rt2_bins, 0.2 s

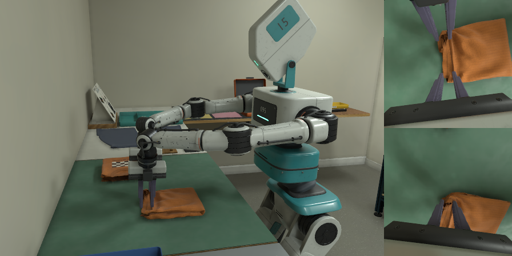R 614 -58 854, 4 15 -99, -100 3 -4, 28. L 622 69 854, 3 -16 -99, -100 4 -3, 28. Base. Camera 709 1150 1416, -22 -94 -25, -97 23 1

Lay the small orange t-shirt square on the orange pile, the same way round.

0 129 127 141 128 124 126 186 129 129 141 128 125 128 186 128 128 128
